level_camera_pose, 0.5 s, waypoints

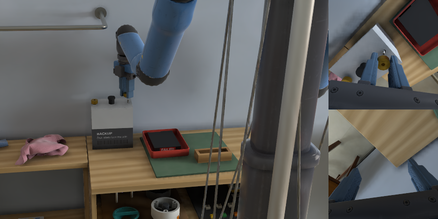R 461 609 1729, -1 99 10, -93 -4 37, 94. L -125 608 1681, 0 100 0, 74 0 -67, 24. Base. Camera 813, 1 37 93, 100 -3 0
R615652682499599510407496537094 L469652670500600500574500433024 B500500500

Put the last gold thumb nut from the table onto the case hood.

L470658672500600500572500430012
